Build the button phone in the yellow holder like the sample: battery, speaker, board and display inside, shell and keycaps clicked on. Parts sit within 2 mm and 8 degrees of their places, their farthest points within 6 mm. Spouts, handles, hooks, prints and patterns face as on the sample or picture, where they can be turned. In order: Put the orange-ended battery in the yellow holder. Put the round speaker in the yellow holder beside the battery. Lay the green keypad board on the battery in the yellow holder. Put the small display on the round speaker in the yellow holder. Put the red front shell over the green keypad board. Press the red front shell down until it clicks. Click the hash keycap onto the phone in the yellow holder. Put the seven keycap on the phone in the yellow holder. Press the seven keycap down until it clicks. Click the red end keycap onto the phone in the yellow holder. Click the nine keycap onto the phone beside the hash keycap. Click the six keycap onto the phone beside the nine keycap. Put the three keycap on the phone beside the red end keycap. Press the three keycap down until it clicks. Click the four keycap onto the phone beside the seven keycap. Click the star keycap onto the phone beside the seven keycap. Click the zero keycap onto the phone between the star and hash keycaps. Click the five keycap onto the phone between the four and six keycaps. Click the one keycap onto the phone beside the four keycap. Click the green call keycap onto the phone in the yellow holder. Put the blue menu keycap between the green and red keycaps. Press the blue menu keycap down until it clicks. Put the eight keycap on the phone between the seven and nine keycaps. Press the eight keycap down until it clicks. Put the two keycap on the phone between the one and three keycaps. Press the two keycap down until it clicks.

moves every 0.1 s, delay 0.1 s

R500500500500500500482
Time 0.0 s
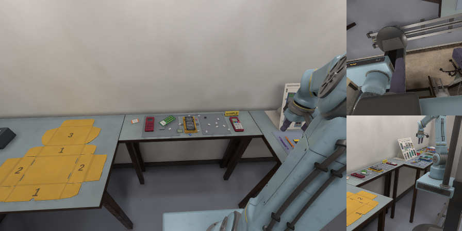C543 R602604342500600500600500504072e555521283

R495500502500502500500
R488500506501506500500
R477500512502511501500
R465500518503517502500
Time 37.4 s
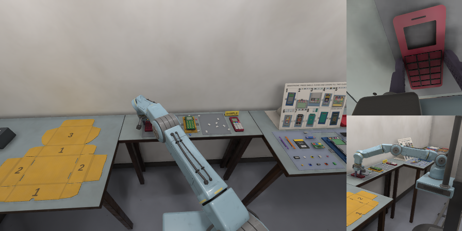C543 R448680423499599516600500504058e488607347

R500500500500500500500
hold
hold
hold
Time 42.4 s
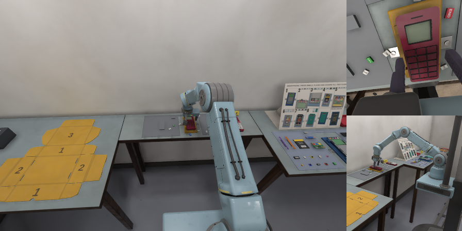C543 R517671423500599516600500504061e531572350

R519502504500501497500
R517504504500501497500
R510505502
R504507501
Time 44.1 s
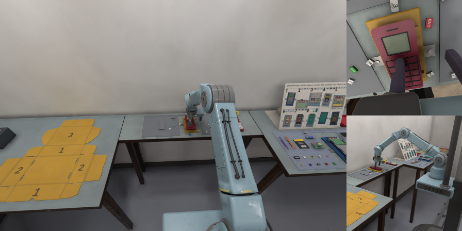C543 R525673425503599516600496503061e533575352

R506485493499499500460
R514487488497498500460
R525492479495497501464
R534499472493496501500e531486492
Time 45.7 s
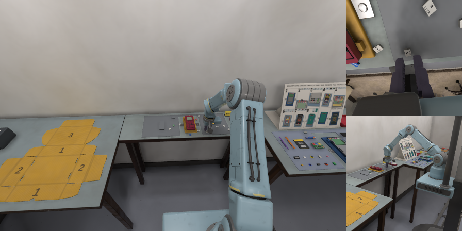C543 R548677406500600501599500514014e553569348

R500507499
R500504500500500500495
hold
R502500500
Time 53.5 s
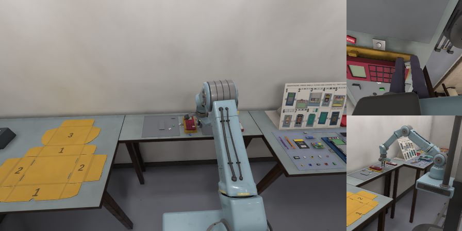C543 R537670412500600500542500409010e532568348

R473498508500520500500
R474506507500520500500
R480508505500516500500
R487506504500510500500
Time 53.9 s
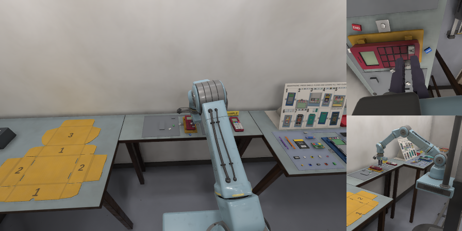C543 R526668415500600500514500401010e523570348

R494504502500505500500
hold
hold
hold
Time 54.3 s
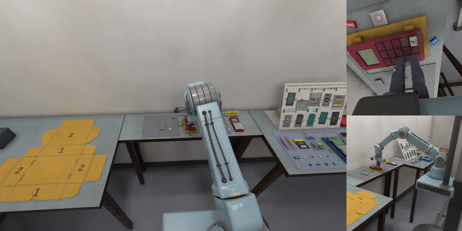C543 R522670416500600500504500400010e520572349

R500503500499503500500
R499506499497505500500
R499507499
R500506500
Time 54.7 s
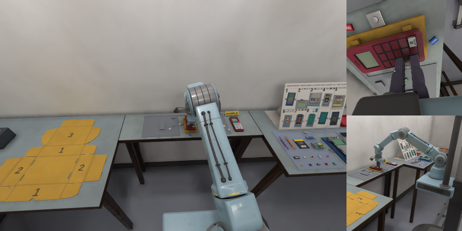C543 R522671416500600498500498400010e519574349

R501504500500501500500
R500502500500501500504
hold
R500500500
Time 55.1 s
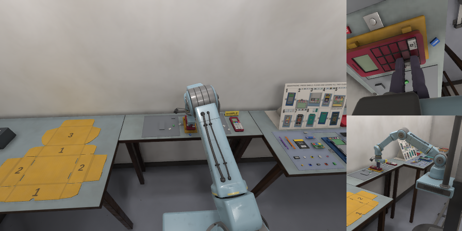C543 R522673416500600497499497400013e519575350

hold
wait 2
R500496500
R500492500
R497493497498500500500
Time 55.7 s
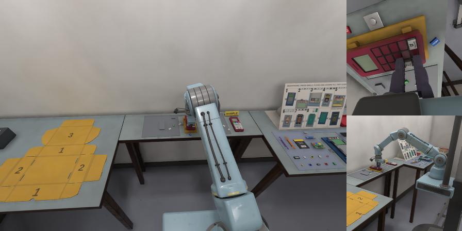C543 R522672416500600497499497400014e519575350

R494498494497500500500
R494503494497500500500
R496506496
R498511498
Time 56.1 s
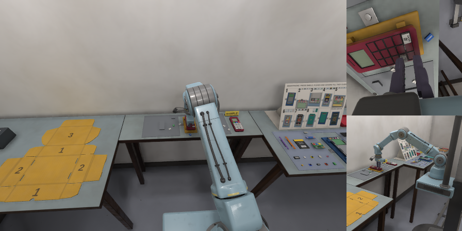C543 R520671414500600494499494400014e518574349

R499514499
R500517499499500500500
R500522499
R500523499
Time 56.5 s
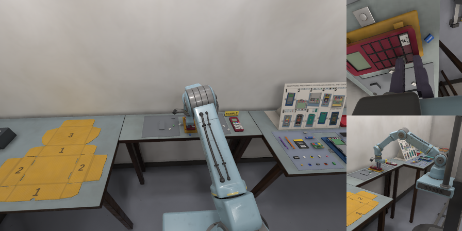C543 R520673415500600494499494400014e518576351

hold
hold
R499511499
R499500499
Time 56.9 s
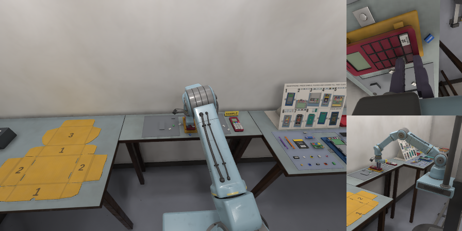C543 R520673415500600494499494400014e518576351

R499493500
R500488501500500500504
R505486508501501500500
R512488516501503500500
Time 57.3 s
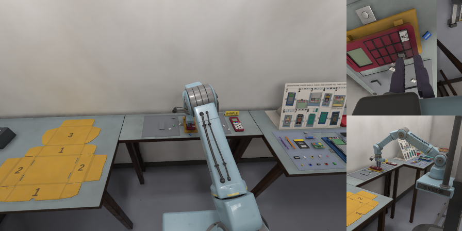C543 R520669414500600493499493400018e518574349

R521493527502506500500
R526500536503509500500
R529510540503510500500
R530517540504509500500
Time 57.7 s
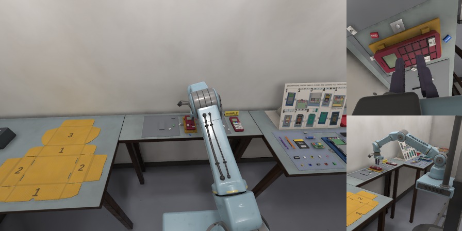C543 R529667427500600496488496401018e523580353

R523518531503507500500
R515514521502505500500
R507508510
hold
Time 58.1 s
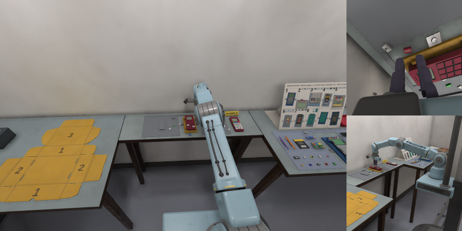C543 R538674438500600500479499402018e531600360

hold
hold
R499509500
R498517500
R499517500
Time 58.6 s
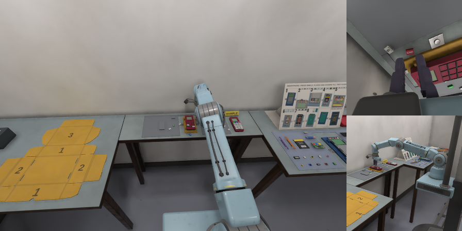C543 R538675439500600500479500402018e532602360

R500510500
R500507499
R500505500500500500494
R499501499
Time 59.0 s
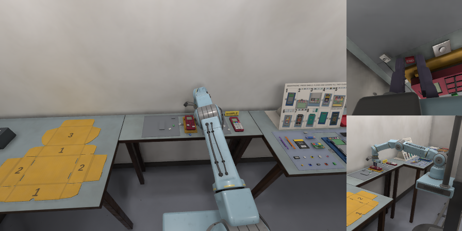C543 R538681438500600500479500402018e532605361

hold
R500500499500500500497
hold
hold
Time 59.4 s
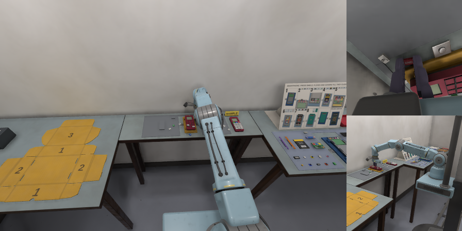C543 R538681438500600500479500402014e532604361

hold
R500494500500500500493
R499488500500499500493
R498485498500494500493
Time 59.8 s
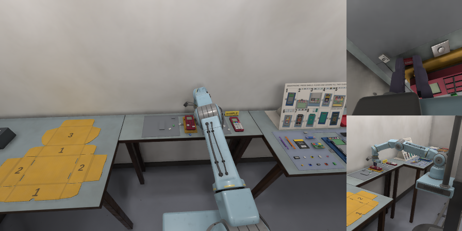C543 R538680438500600500479500402013e532604361

R497485496500486500500
R494484494500475500500
R492484492500465500500
R491486491500459500500
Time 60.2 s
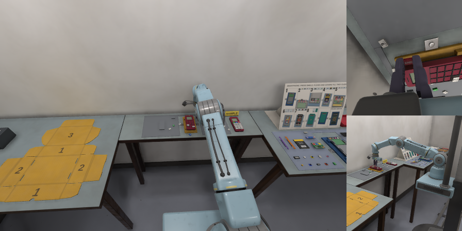C543 R536673436500600500508500400013e531597359

R491490490500458500500
R490494490500457500500
R490498490500456500500
R490500490500455500500
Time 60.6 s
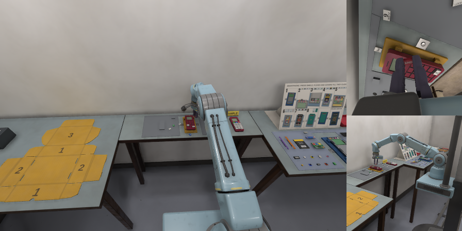C543 R532669432500600500566500425013e531587357

R490501490500456500500
R491502490500458500500
R492502491500462500500
R493501493500471500500
